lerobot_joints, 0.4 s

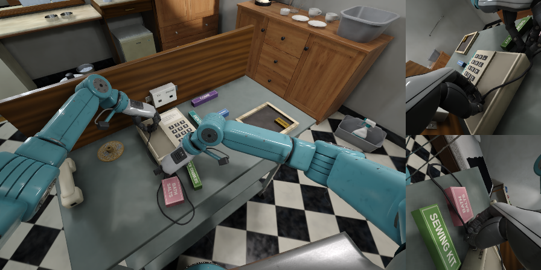R joints 49 26 -64 97 68 -56 -64, 442 -1 28, 38 14 -91, -35 94 0, 9, tips 19 41 124, 23 56 125, 4 74 125. L joints 66 4 -41 39 69 -71 -73, 610 54 64, 13 0 -99, -6 100 -1, 10, tips 14 -33 125, 23 -58 125, 6 -59 126. Torso joints 351. Base. Camera 126 -20 553, 62 -16 -76, -26 -97 0
{"right_j1.pos": 48.7, "right_j2.pos": 25.9, "right_j3.pos": -63.9, "right_j4.pos": 96.7, "right_j5.pos": 68.3, "right_j6.pos": -56.3, "right_j7.pos": -64.5, "right_grip.pos": 10, "right_thumb_x.pos": 18.6, "right_thumb_y.pos": 40.5, "right_thumb_z.pos": 124.3, "right_index_x.pos": 23.0, "right_index_y.pos": 55.7, "right_index_z.pos": 124.8, "right_middle_x.pos": 4.2, "right_middle_y.pos": 74.2, "right_middle_z.pos": 125.1, "left_j1.pos": 66.3, "left_j2.pos": 4.0, "left_j3.pos": -40.9, "left_j4.pos": 38.9, "left_j5.pos": 69.5, "left_j6.pos": -71.2, "left_j7.pos": -73.2, "left_grip.pos": 11, "left_thumb_x.pos": 14.1, "left_thumb_y.pos": -32.9, "left_thumb_z.pos": 124.7, "left_index_x.pos": 23.5, "left_index_y.pos": -57.8, "left_index_z.pos": 125.2, "left_middle_x.pos": 5.8, "left_middle_y.pos": -58.7, "left_middle_z.pos": 125.7, "t1.pos": 351.5, "forward.pos": 0.0, "left.pos": 0.0, "turn_left.pos": 0.0}

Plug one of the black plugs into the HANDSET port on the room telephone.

{"right_j1.pos": 50.0, "right_j2.pos": 24.0, "right_j3.pos": -63.4, "right_j4.pos": 93.0, "right_j5.pos": 69.4, "right_j6.pos": -56.0, "right_j7.pos": -66.4, "right_grip.pos": 0, "right_thumb_x.pos": 19.2, "right_thumb_y.pos": 49.7, "right_thumb_z.pos": 120.7, "right_index_x.pos": 20.9, "right_index_y.pos": 47.2, "right_index_z.pos": 121.3, "right_middle_x.pos": 3.7, "right_middle_y.pos": 73.6, "right_middle_z.pos": 125.5, "left_j1.pos": 65.3, "left_j2.pos": 3.7, "left_j3.pos": -41.4, "left_j4.pos": 36.5, "left_j5.pos": 68.7, "left_j6.pos": -70.2, "left_j7.pos": -74.9, "left_grip.pos": 0, "left_thumb_x.pos": 18.1, "left_thumb_y.pos": -56.3, "left_thumb_z.pos": 116.4, "left_index_x.pos": 21.9, "left_index_y.pos": -47.5, "left_index_z.pos": 121.1, "left_middle_x.pos": 5.6, "left_middle_y.pos": -48.6, "left_middle_z.pos": 121.2, "t1.pos": 350.8, "forward.pos": 0.0, "left.pos": -0.1, "turn_left.pos": 0.0}
